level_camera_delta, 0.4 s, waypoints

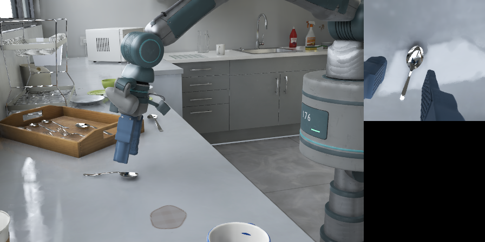R -145 312 833, -23 97 -10, -18 -14 -97, 53. Camera 371, -1 27 96, 100 3 0

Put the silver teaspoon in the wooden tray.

R503547498500501500486
